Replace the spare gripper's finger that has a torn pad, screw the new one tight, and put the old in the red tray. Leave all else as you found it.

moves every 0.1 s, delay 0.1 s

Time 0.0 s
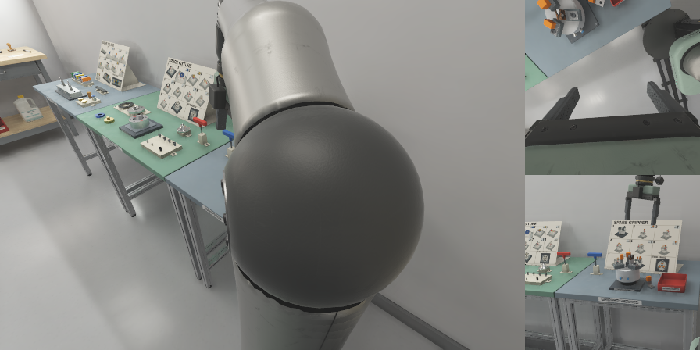C538 R481570365484599505544512411110e505525274

hold
R500501502500498500500
R500503505500494499491
R501507515500487498500
R501512527501480497486
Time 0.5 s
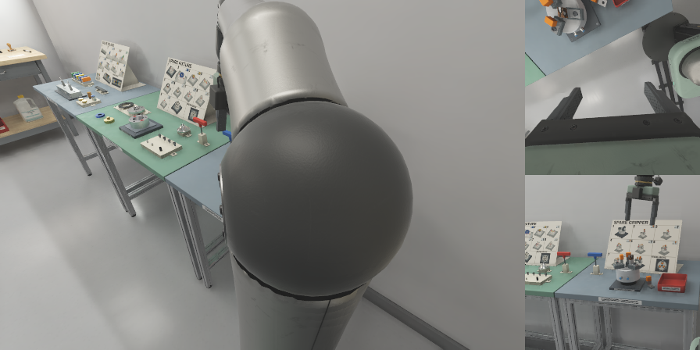C538 R482571368485599503554511417101e503525278

R502517538503476495500
R503521545504474493489
R503523550506474493500
R503523552508475493489
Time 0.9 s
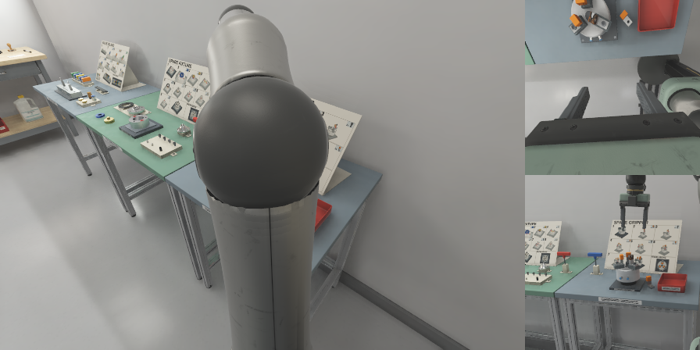C538 R483580387493600505583508444076e496528295

R503523551510475494500
R502523552511476495490
R501523552512477495500
R500523552513477496490
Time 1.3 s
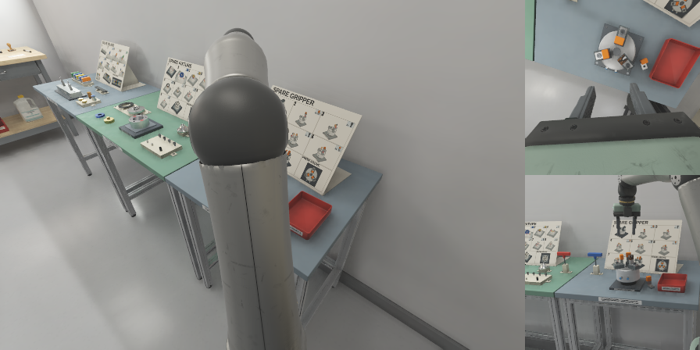C538 R484591411498598518598506480055e492533310

R499523553514477497500
R498522553516477499500
R497522552517477501500
R496522552517477502500
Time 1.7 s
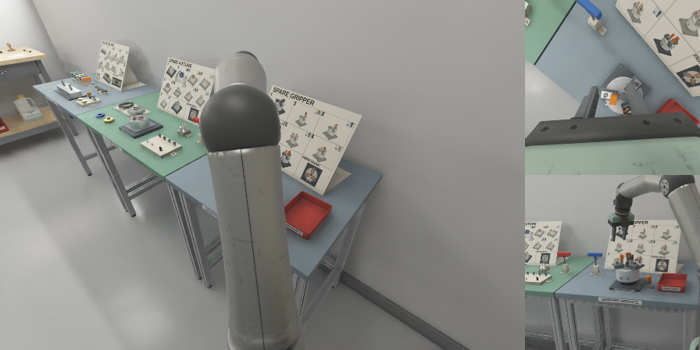C538 R483601434490592537598504517045e493539322

R494523552518476503500
R492522552519476506500
R490522550519476509500
R487522549519475511500
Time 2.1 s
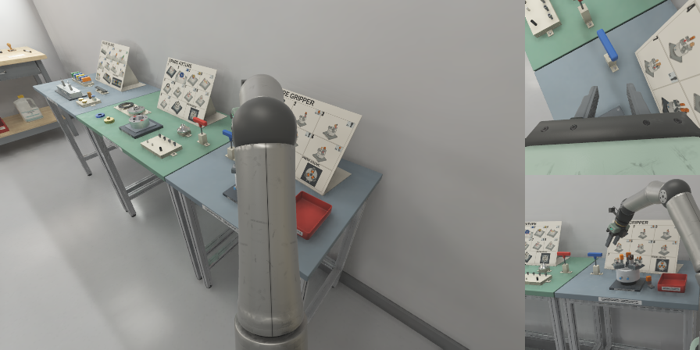C538 R480612457466578552585502553045e503549337

R485519541518476512500
R484516531515479513500
R486510520511486510500
R489507512505495505500
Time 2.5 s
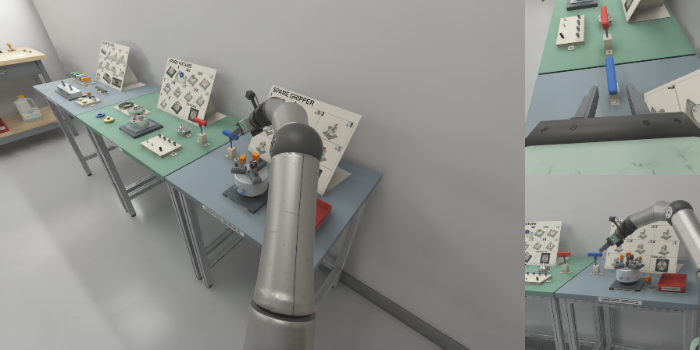C538 R474620471439559552565500576045e516568352

R492503505
R496502502
hold
hold
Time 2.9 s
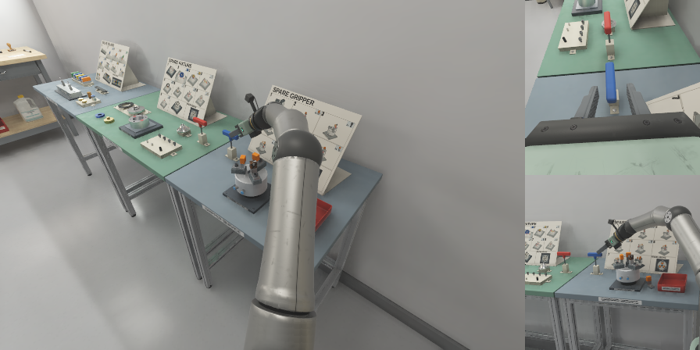C538 R472621473437558553564500577045e516570354

R499500500
R497502502
R493504504
R488509508
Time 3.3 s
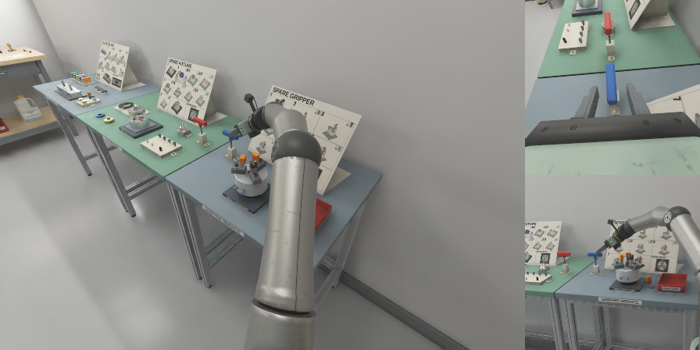C538 R470621474437558553564500577045e515571354

R484512511
R484513513
R487512511
R490509508
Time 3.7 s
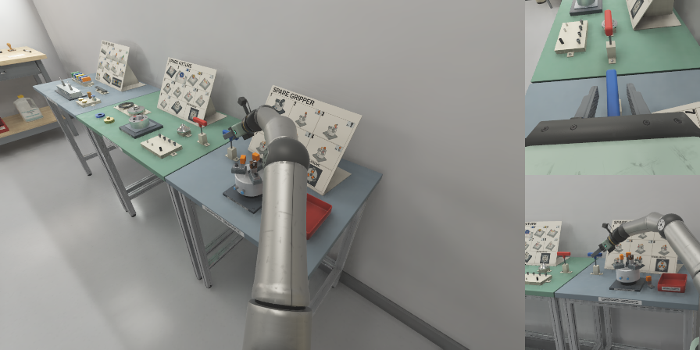C538 R463627479437558552564500577045e510579359

R494505505
R497502502
hold
R500500500
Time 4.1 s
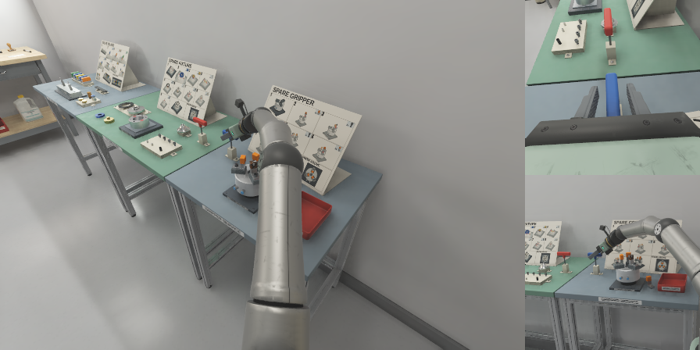C538 R462628480437558553564500577045e508581360

R500500500501500501460
R500500500500500501460
R500500500500501500464
hold
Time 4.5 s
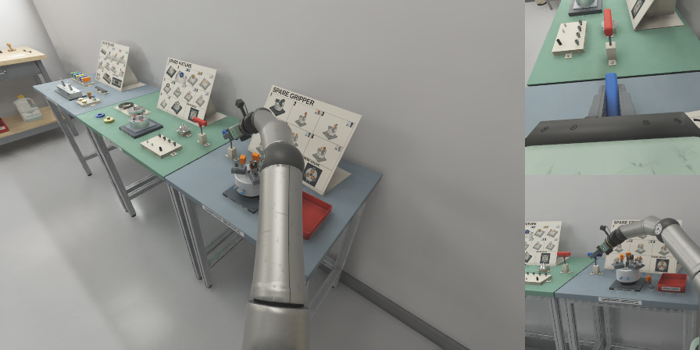C538 R462628480437557553565500576017e509581360

R500500500500500500500
hold
hold
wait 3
R500495500
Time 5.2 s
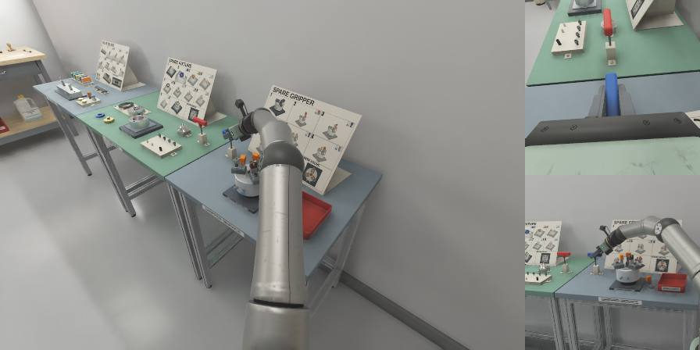C538 R462628480437557553565500576017e509580360

R500488500
R500477500
R501468499
R504462495498505498500
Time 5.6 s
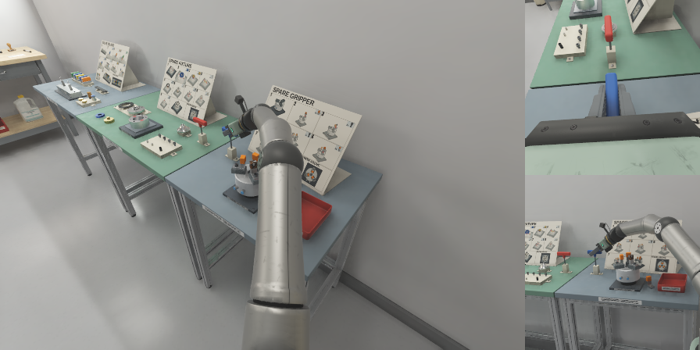C538 R462621480437557553565500576017e507578359

R506461490496510495500
R511463477491513491500
R517471466487516489500
R520474459487517489500
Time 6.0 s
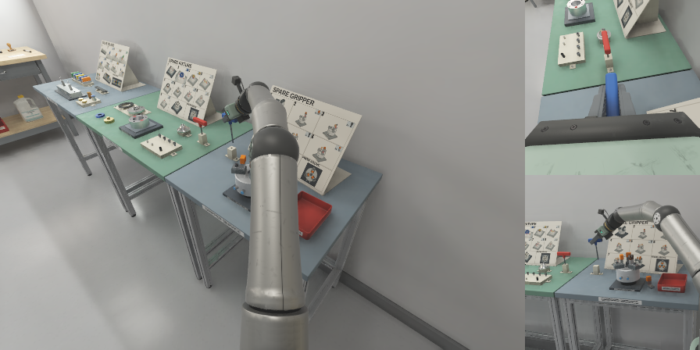C538 R465605473452568556576501565017e501560347

R521477456487516491500
R521480456488516493500
R521482455491516495500
R520483454495516497500
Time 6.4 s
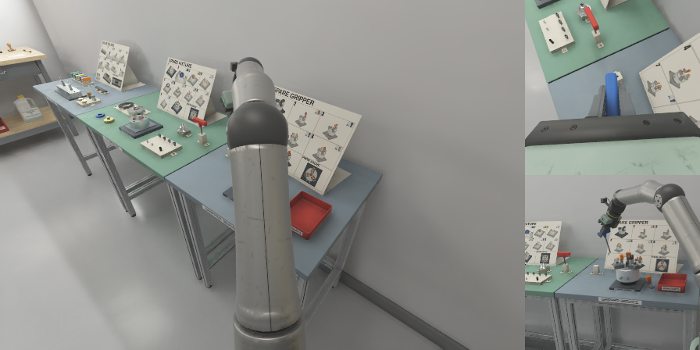C538 R475595453475582552590500543017e495544330

R520484454499516499500
R519486455504515501500
R519487456508516502500
R521488456512517502500
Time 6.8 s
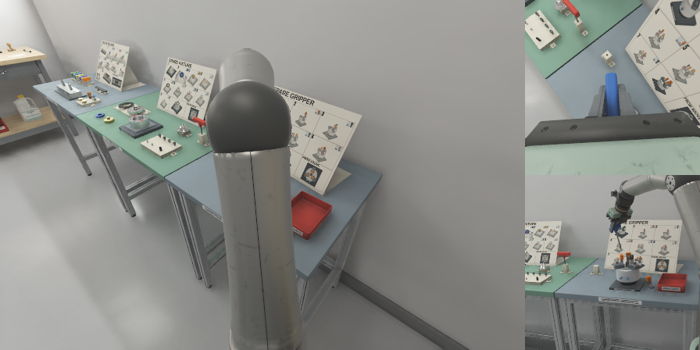C538 R483588433488580559598500520017e495531305

R520492458516518501500
R516498468514515500500
R510504479510512499500
R509507485508511499500
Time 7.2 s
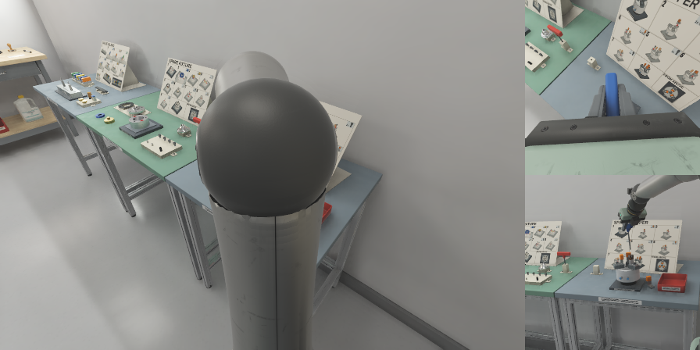C538 R491585417504565576600499496017e500526284

R508507485509510500500
R505515490506507500500
R501524496
R500523500501502500500
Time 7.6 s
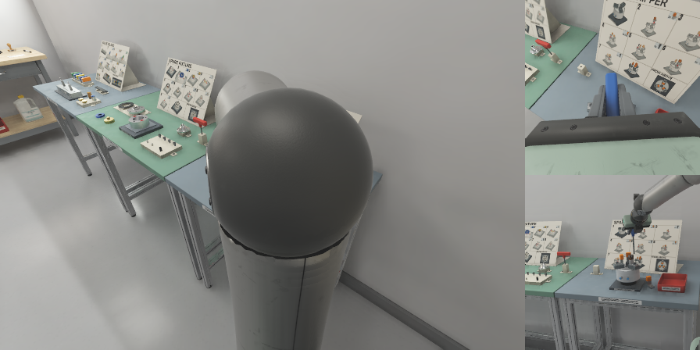C538 R494591412513557581599500484017e501525282

R500516500
R500509500500500500500
hold
hold
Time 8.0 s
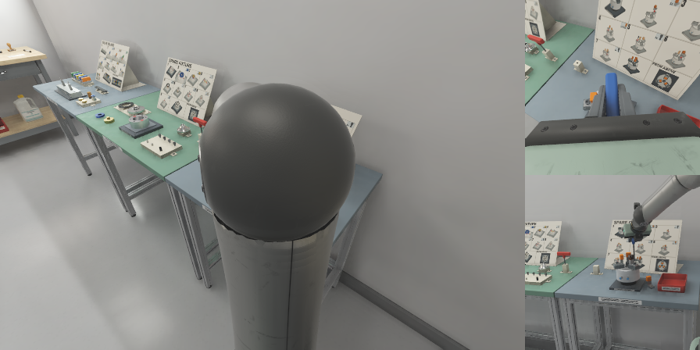C538 R494597412514557581598500483017e500526283

hold
R500502500
R500505500
R501506501
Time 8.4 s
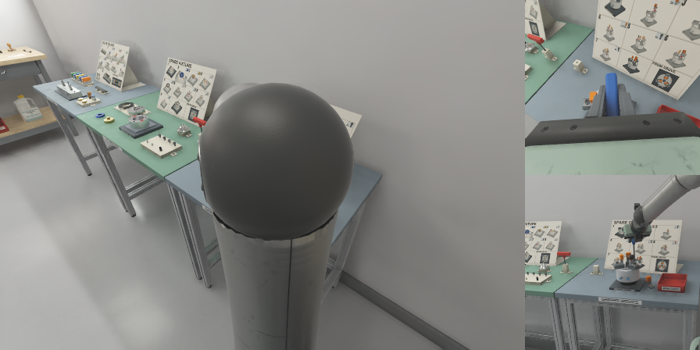C538 R494598412514557581598500483017e500526284

R501506501
hold
R500505501
hold
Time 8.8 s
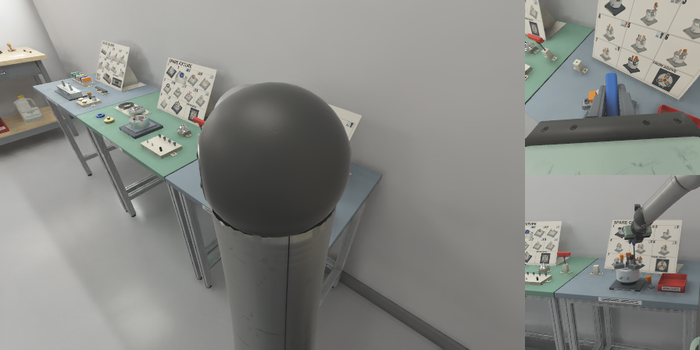C538 R494599412514557581599501483017e500526284

hold
R500501501
R500498500
R501498500
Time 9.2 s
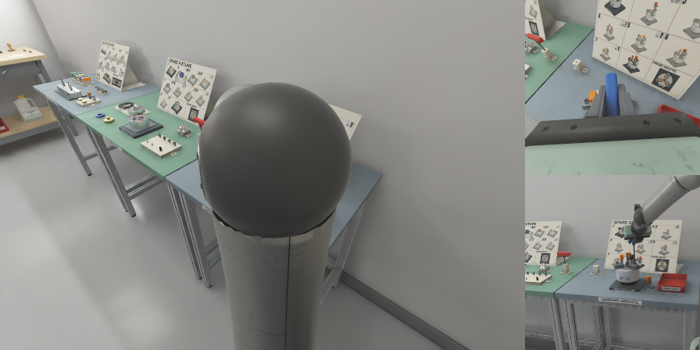C538 R494599412514557581598500483017e500526284

hold
R500503500
R500506500
R500505500
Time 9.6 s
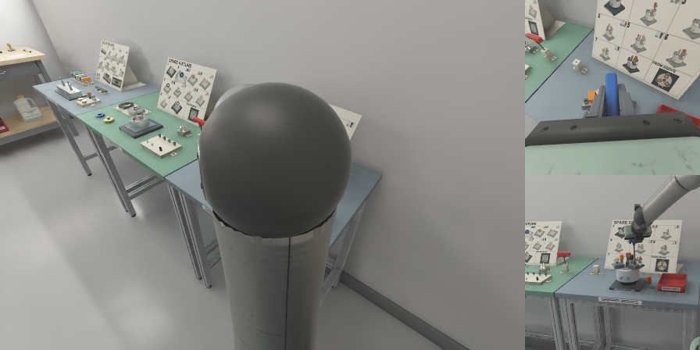C538 R494599412514556581599500483017e500526284

hold
hold
hold
hold
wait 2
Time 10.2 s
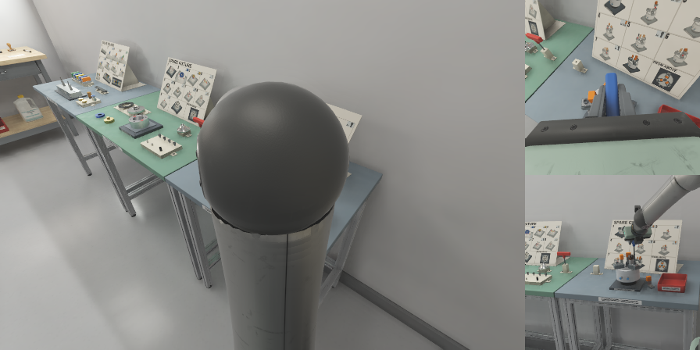C538 R494600412514557581599500483017e500526284

R500501499497500500500
R501501499495500500500
R501502497492500501500
R500503495488501501500
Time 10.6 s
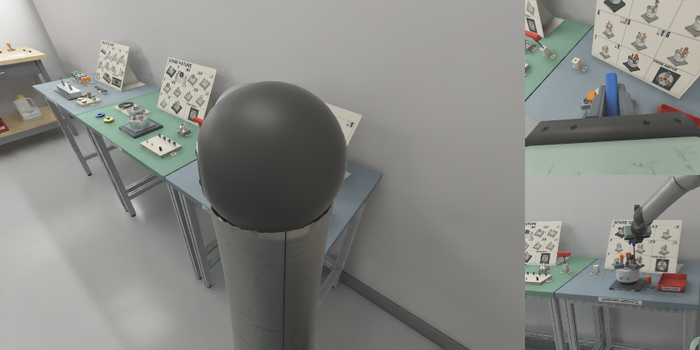C538 R495600412513561579599501483018e500526285

R499504493483501502500
R498504491479500503509
R498504493479499503490
R498503495480499503497
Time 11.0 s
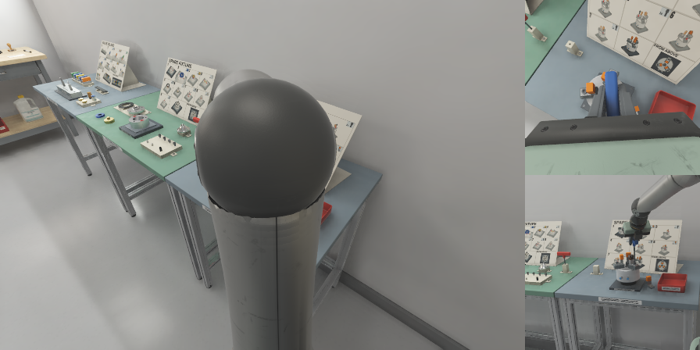C538 R494601411511579561598500482018e498527290

R499503494480500503500
R499503493480500503500
R499502496481500503496
R499502495481500503509
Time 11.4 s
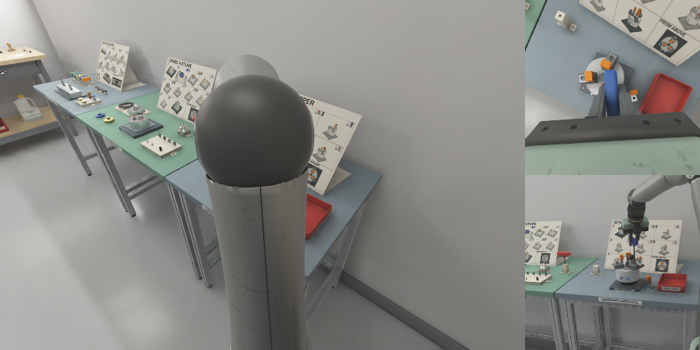C538 R494602409507591540598500483018e497528296

R499502496481500503500
R499501496481500503500
R500501497484500503500
R500501496487500503500
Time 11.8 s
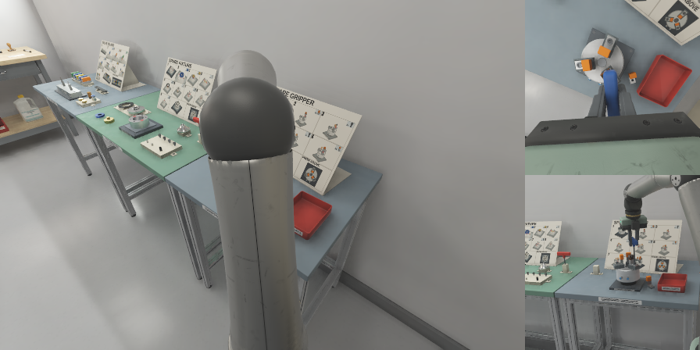C538 R493602407502599510598500483018e494533311

R500501497490500502500
R500501499494500501500
R500500500497500500500
hold
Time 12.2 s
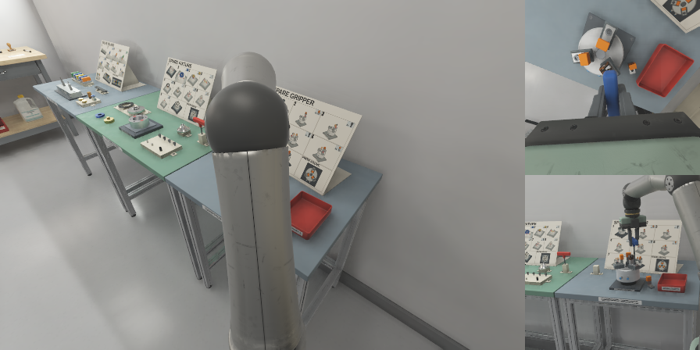C538 R493603407500600500599500483018e494536316

hold
R500500499500500500490
hold
hold
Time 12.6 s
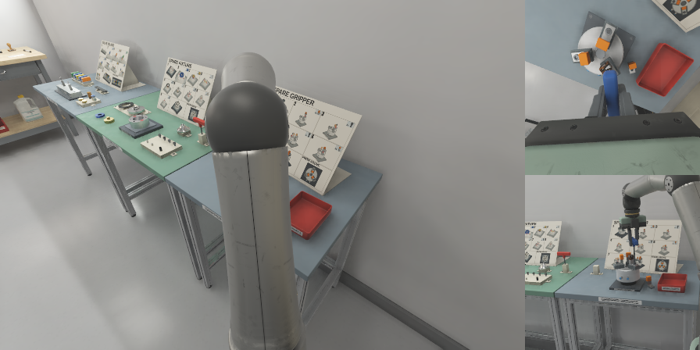C538 R493603406500600500599500483017e494536316

hold
R500501500500479500500
R500501500500458500500
R501501500499451500500
R500501500499450500500
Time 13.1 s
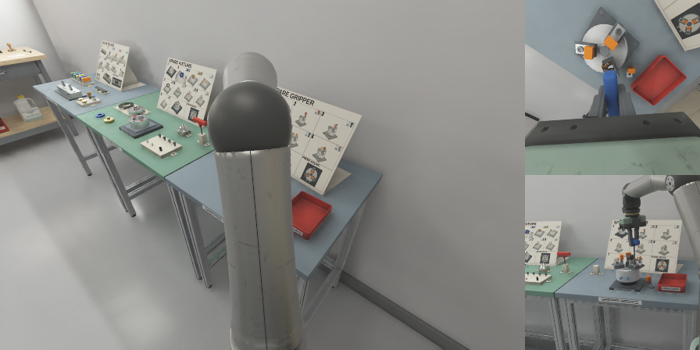C538 R493603407500600500597500524017e496535316

R500501500500450500500
R500501500500450500500
R501501500500451500500
R501501500500451500500
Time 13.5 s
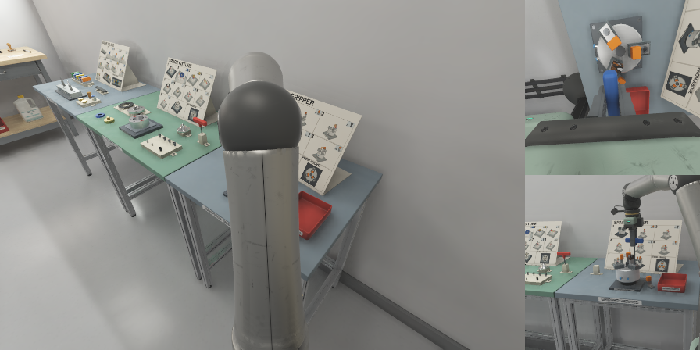C538 R493602407500600500552500585017e499535316

R501501500500451500500
R500501500499451500500
R500501500499450500500
R500501500500450500500
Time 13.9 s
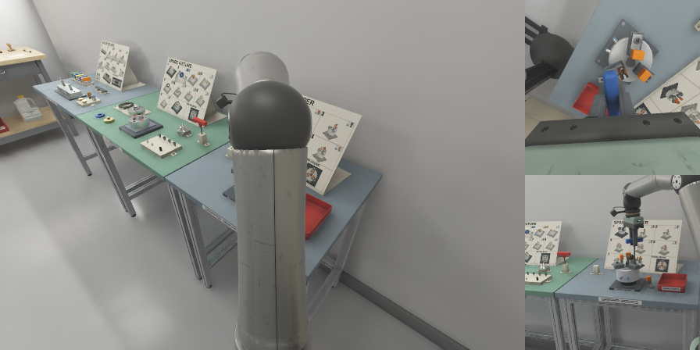C538 R493602407500600500488500599017e501535317

R500501500500451500500
R500501500500451500500
R500502500500450500500
R500502500500453500500
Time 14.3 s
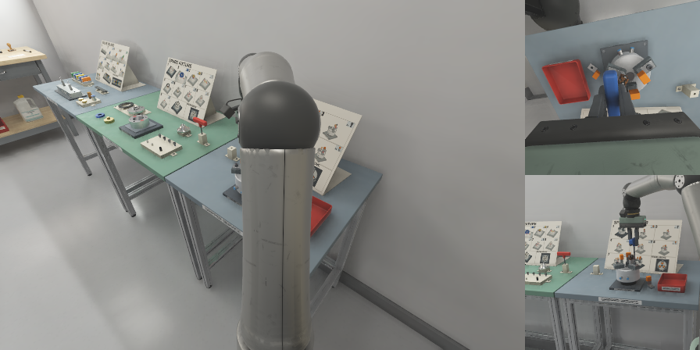C538 R493602407500600500417500555017e504535317

R500502501500465500500
R500502501500478500500
R500502500500484500500
R500502500500485500500e506501501
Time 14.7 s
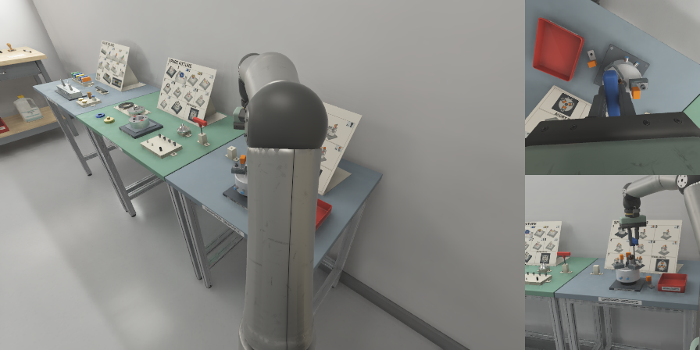C538 R493602407500600500400500510017e505536317

R500503500500485500500e516503503
R500503500499486500500e529506507
R501502501499489501500e529507507
R501502500500495501500
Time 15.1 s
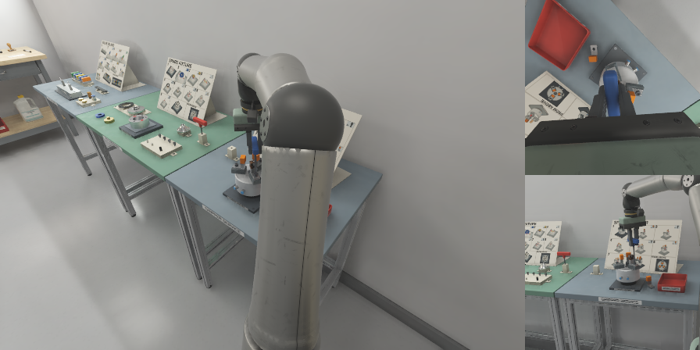C538 R493602407501600500401501487017e515538319

hold
hold
hold
R500497501499505500500
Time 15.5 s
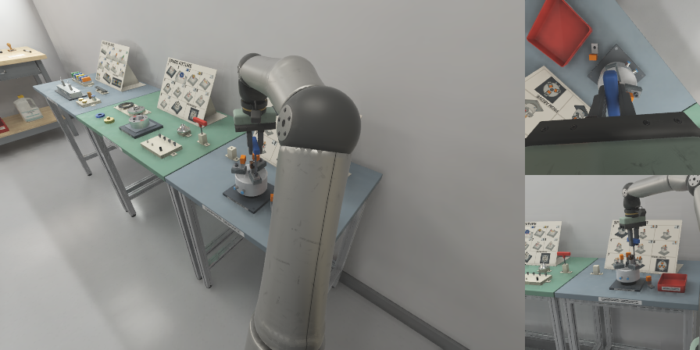C538 R493602407500600500401500484017e515538319

R500493500499510500500
R500494500500517500500
R500498500501527500500
R500500500500539500500
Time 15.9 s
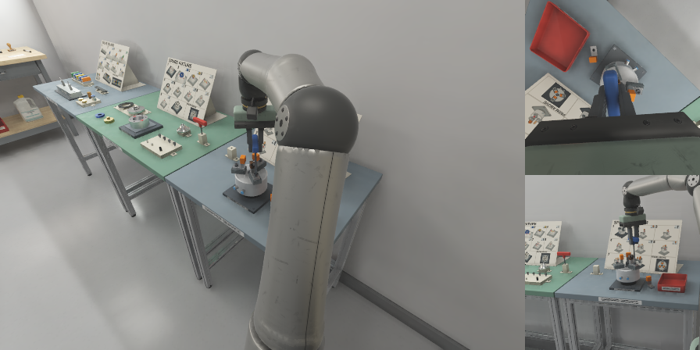C538 R493600407500600500400500505017e514537319

R500500500500549500500
R500500500500553499500
R500499499500553499500e495499499
R500499499500553500500
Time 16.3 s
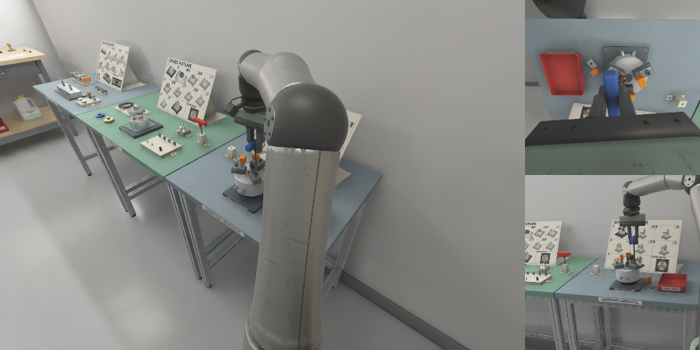C538 R493601407500600500431500572017e511536318

R501500500500554500500
R500500500500554500500
R500500500500553500500
R500500500500553500500
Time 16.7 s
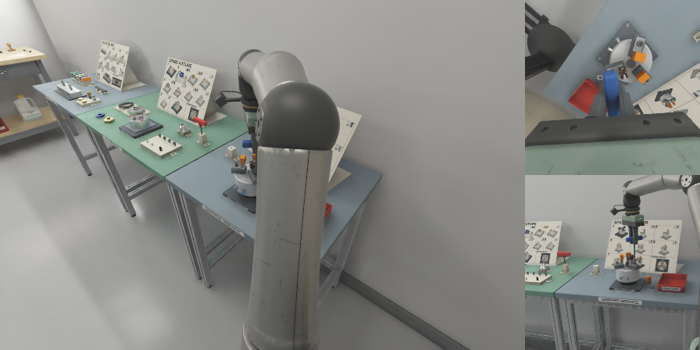C538 R494600407500600500507500600017e507536317

R499500500500554500500
R499500500500554500500
R500500500500553500500
R500499500500554500500
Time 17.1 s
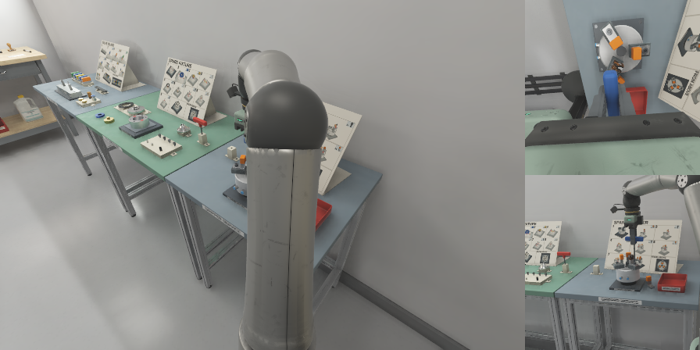C538 R493601407500600500578500562017e504535317

R500499500500554500500
R500500500500554500500
R500500500500554500500
R500500500500553500500
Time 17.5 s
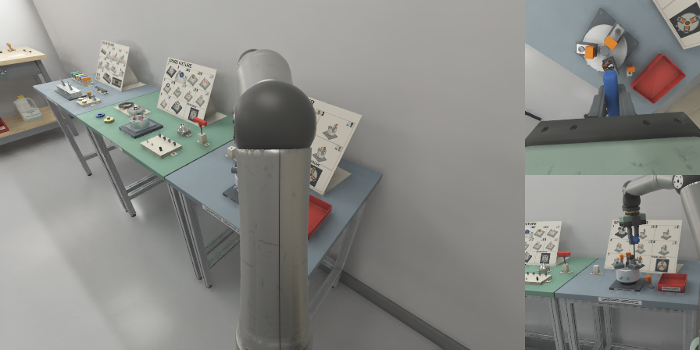C538 R493600406500600500599500483017e500535316

R500500500500553500500e497500500
R500500500500554500500
R500500500500554500500
R499500501500554500500
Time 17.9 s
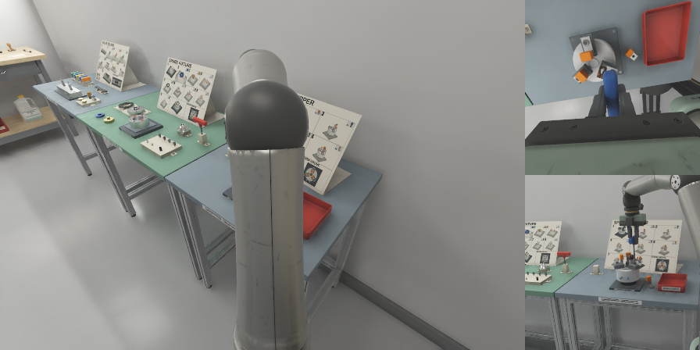C538 R493600407500600500554500416017e498535316

R500500501500554500500
R500500500500554500500
R500500500500550500500
R500500500500533500500
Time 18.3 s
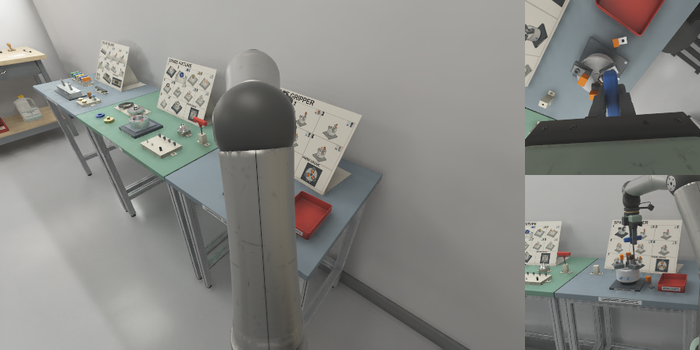C538 R493600407500600500483500401017e496535317

R500500500500515500500
R500504500500505500500
R500508500
R500506500
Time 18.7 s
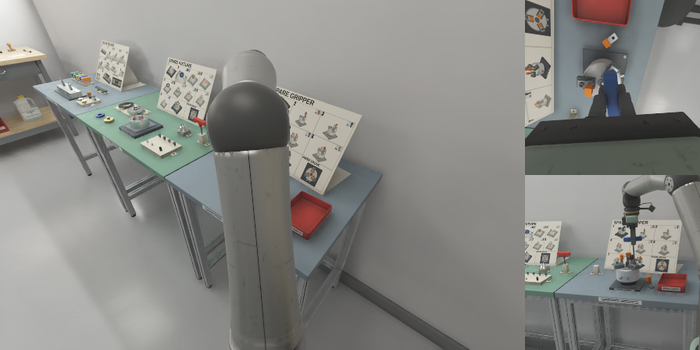C538 R493602407500600500453500412017e494536317

hold
R500502500500500500500
hold
R500502500500496500500
R500502500500477500500
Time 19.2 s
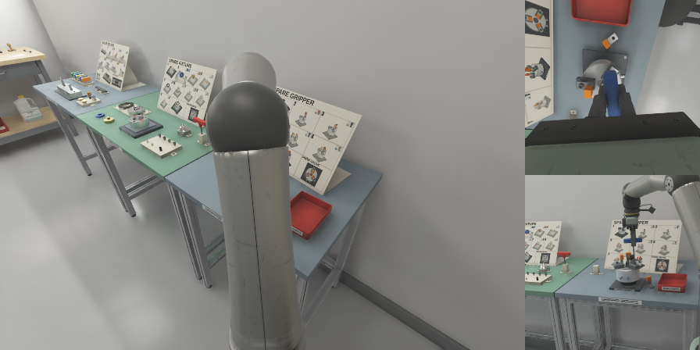C538 R493602407500600500453500412017e494536317

R500502500500457500500
R500502500500448500500
R500502500500446500500e510499500
R500502500500446500500
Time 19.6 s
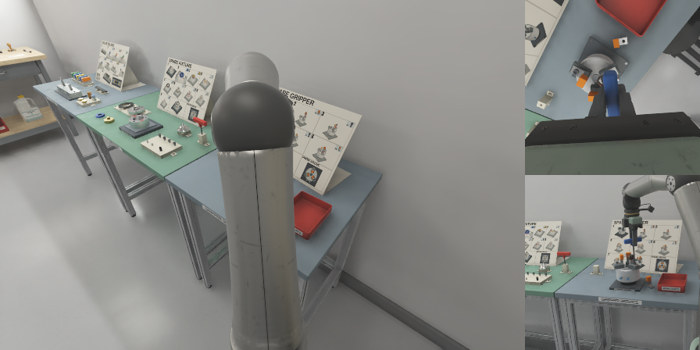C538 R493602407500600500516500401017e497535317

R500502500500446500500
R500502500500446500500
R500502500500446500500
R500502500499446500500
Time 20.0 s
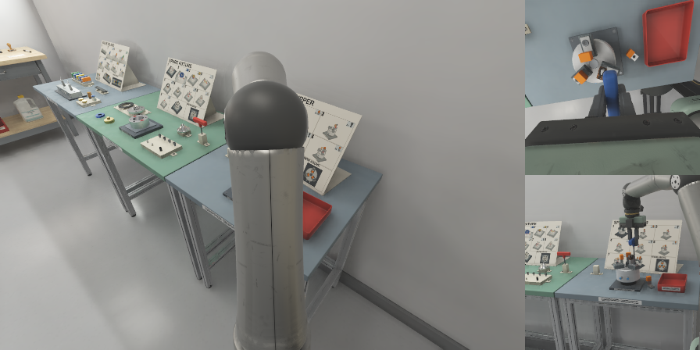C538 R493602407500600500583500444017e500535316

R500502500499446500500
R500502500500446500500
R500502500500446500500
R500502500500446500500
